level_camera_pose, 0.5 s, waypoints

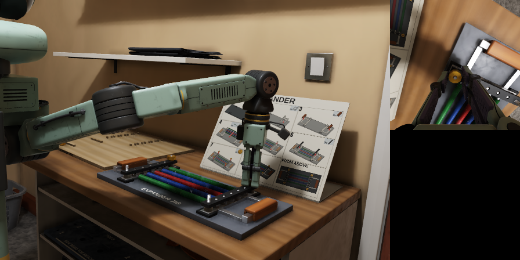R 165 289 898, 0 100 1, -28 1 -96, 29. Base. Camera 354, 1 19 98, 100 -5 0
R541572474500600501472501404029 B500500500

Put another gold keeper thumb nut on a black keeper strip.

R541571474500600501472501404036
